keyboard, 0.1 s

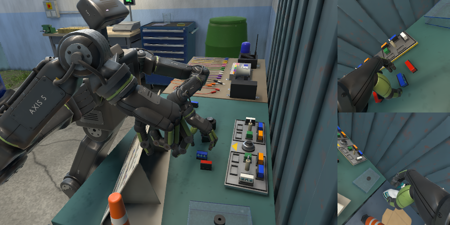R -26 278 367, 0 100 0, 100 0 -5, 35, tips 15 22 124, 24 72 125, 7 72 125, -10 40 66, -22 39 60. L 107 591 791, 0 100 1, -95 0 31, 59, tips 15 -10 124, 24 -83 125, 6 -84 125, -10 -40 66, -22 -39 60. Base. Camera 660, -2 48 88, 100 5 0

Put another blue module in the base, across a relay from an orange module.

-
